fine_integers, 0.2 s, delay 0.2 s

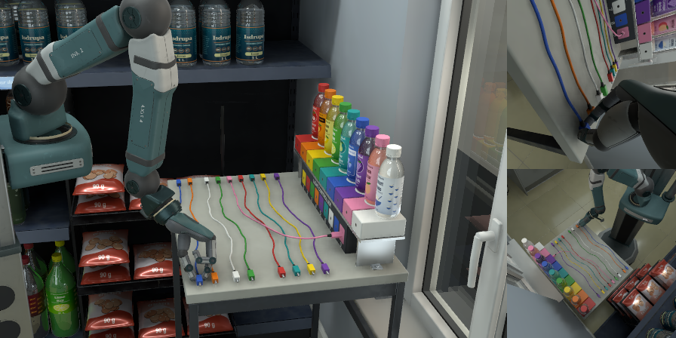R 286 -328 15, -19 -48 -86, 95 -31 -3, 0, tips 15 36 124, 16 58 125, 7 43 72. Base. Camera -174 -1384 752, 45 80 -39, 87 -48 1
28569,-32790,1494,22353,16445,-6532,0,1531,3590,12399,1577,5829,12523,672,4323,7226,0,0,0

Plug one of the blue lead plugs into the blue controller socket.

29545,-32970,6176,20830,18018,-7698,38,1637,4338,12168,1687,4935,12244,672,4321,6773,0,0,-6
